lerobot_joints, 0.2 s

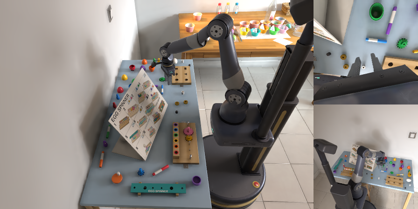R joints 28 30 89 0 61 -54, 440 -203 109, -1 1 -100, 43 -90 -1, 33. Torso joints 417. Base. Camera 407 874 957, 8 -71 -70, -100 -6 -5
{"j1.pos": 28.4, "j2.pos": 29.7, "j3.pos": 89.5, "j4.pos": 0.5, "j5.pos": 61.5, "j6.pos": -54.1, "grip.pos": 30, "t1.pos": 416.6, "forward.pos": 0.0, "left.pos": 0.0, "turn_left.pos": 0.0}

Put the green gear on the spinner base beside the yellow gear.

{"j1.pos": 33.2, "j2.pos": 36.0, "j3.pos": 80.2, "j4.pos": -0.1, "j5.pos": 64.4, "j6.pos": -51.1, "grip.pos": 30, "t1.pos": 416.6, "forward.pos": 0.1, "left.pos": -0.1, "turn_left.pos": 0.0}
